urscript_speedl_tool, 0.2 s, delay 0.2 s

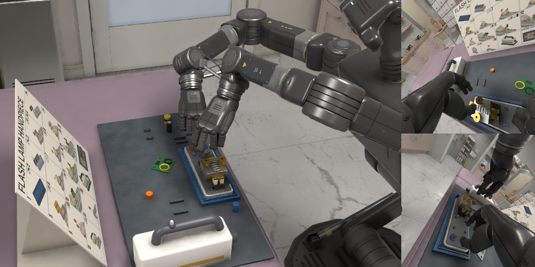R 24 878 1148, 3 97 -26, 12 -26 -96, 16, tips 15 25 124, 15 69 125, 6 43 74, -10 40 66, -21 39 60. L 44 806 1021, 0 100 -1, 56 0 83, 30, tips 15 -24 124, 24 -69 125, 7 -69 125, -10 -40 66, -22 -39 59. Camera 950, 2 60 80, 100 -3 0

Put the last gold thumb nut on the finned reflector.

speedl(in_tool([-0.001, 0.001, -0.002, -0.01, 0.01, 0.01]), a=5) # right
rq_move(213) # right
set_thumb([0.000, 0.000, 0.000]) # right
set_index([0.000, 0.000, 0.000]) # right
set_middle([0.000, 0.000, 0.000]) # right
set_ring([0.000, 0.000, 0.000]) # right
set_little([0.000, 0.000, 0.000]) # right
speedl(in_tool([0.000, 0.001, 0.005, 0.01, 0.00, -0.02]), a=5) # left
rq_move(175) # left
set_thumb([0.000, 0.000, 0.000]) # left
set_index([0.000, 0.000, 0.000]) # left
set_middle([0.000, 0.000, 0.000]) # left
set_ring([0.000, 0.000, 0.000]) # left
set_little([0.000, 0.000, 0.000]) # left
